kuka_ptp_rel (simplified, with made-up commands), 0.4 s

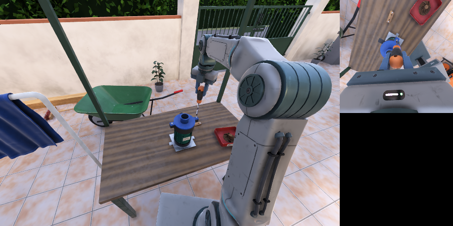R joints 5 18 17 80 -6 80 -136, 566 65 401, 4 -1 -100, -52 -85 -1, 31. Torso joints 473. Base. Head 7 42. Camera 7 160 751, 73 9 -67, 12 -99 0

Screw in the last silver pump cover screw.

PTP_REL {A1 0.08, A2 0.26, A3 -0.31, A4 2.87, A5 0.37, A6 -3.18, A7 1.78}
GRIP(0.0)
